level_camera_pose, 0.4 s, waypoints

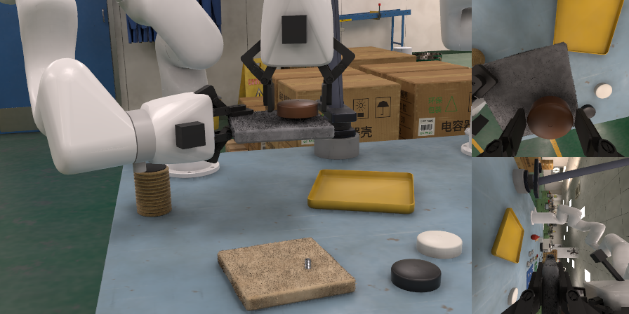R -8 189 898, 87 0 50, 0 -100 0, 18. L 83 146 837, 0 100 0, 99 0 -17, 70. Camera 354, -1 27 96, 100 4 0
R498547475587500550500400500018 L521537459500600500599500483070

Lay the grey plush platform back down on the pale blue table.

R498547474587500550499400501000 L521537459500600500594500467044
